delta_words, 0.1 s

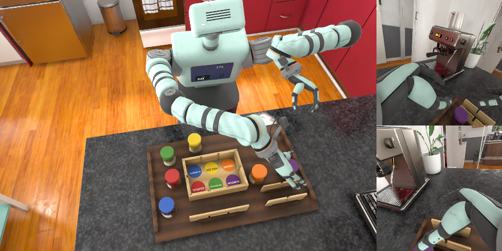R 290 677 288, 73 66 17, 14 11 -99, 81, tips 13 -11 103, 18 89 104, 3 90 105. L 331 612 459, -21 54 -81, -97 0 25, 27, tips 13 -20 104, 18 -59 105, 3 -59 105. Base. Camera 856, -4 83 56, 100 5 0

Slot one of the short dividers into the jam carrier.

R right 1 down 6 near 3 tipnear 6 ccw 2 tipleft 4t500500500i500500500m500500500 L right 0 close 1t500500500i500499500m500500500 B500500500
